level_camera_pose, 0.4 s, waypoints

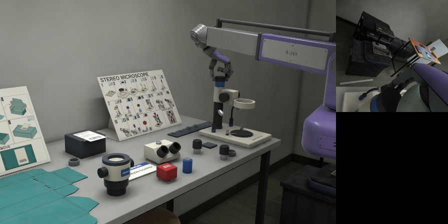R 248 266 1724, 0 100 0, 99 0 17, 46, tips 13 18 122, 23 80 123, 6 77 123, -8 31 75, -17 31 66. Base. Camera 530, 1 24 97, 100 -3 0
R562566681500600500599500517046t500500500i500500500m500500500r500500500l500500500 B500500500

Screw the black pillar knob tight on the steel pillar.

R562566681500600499544501590051t501497500i500501500m500504500r500500501l500501502
